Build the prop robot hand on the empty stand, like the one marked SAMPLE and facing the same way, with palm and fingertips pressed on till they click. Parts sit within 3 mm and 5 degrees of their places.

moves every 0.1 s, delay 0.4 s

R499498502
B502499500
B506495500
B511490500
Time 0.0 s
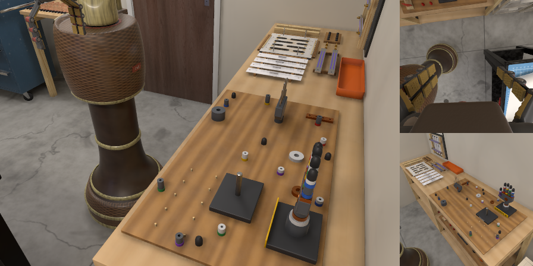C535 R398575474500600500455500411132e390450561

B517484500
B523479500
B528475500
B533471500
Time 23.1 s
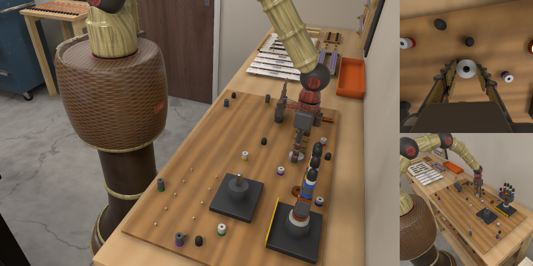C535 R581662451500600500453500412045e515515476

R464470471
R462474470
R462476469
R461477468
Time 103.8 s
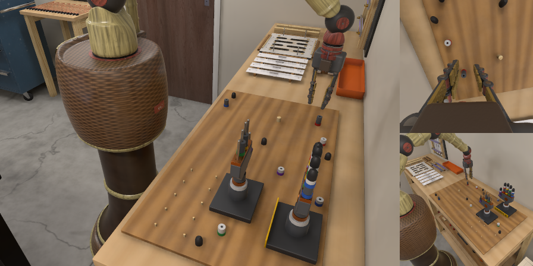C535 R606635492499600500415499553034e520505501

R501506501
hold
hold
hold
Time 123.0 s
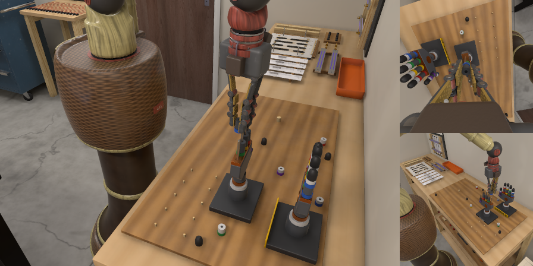C535 R523594396501600501417500556017e465466463

hold
hold
R501498502
R501498503
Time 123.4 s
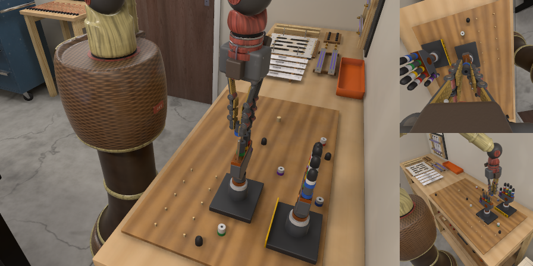C535 R523595396501600500417501556017e466467462

R500498503
hold
hold
hold
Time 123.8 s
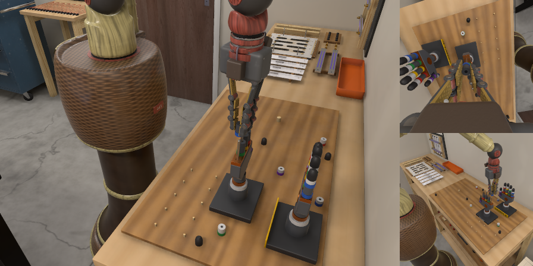C535 R524595396501600500417501556017e466467462

R499504502
R499509502
R499510502
R499507501
R499505502
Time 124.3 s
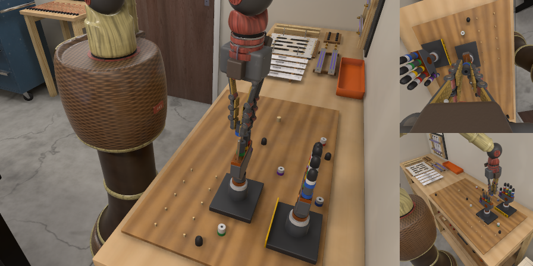C535 R524595396501600500417501556017e466467462

R499504502
R499504502
R499504501
R499503502
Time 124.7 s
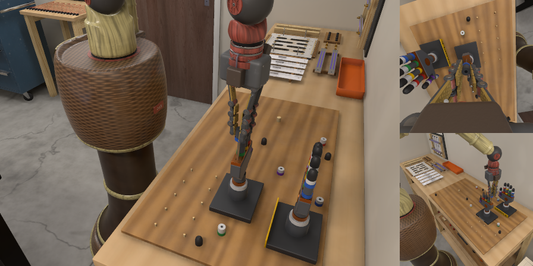C535 R524599396501600500417501556017e467468461

hold
hold
hold
hold
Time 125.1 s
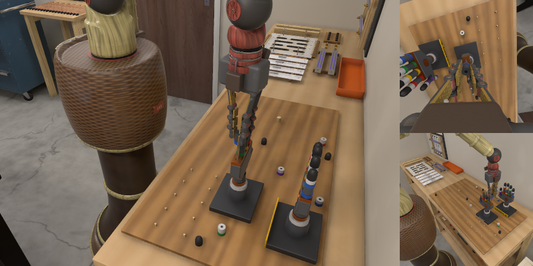C535 R524602396501600500417501556017e468469460

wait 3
R499507501
R499517501
R499525502
R499525501
R499519501
